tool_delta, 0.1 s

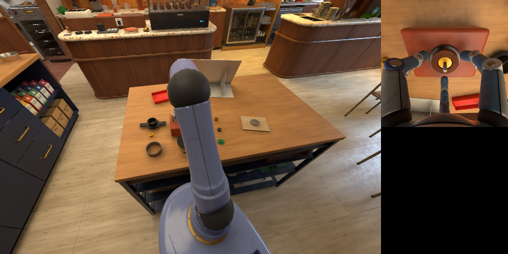R -33 542 572, 0 100 0, -92 0 39, 68, tips 0 -42 146, 36 21 146, -37 21 146. Base. Head -30 48. Camera 645, 0 74 67, 100 0 0

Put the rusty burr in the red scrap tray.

R500500507500500500501t500500500i500500500m500500500 B500500500
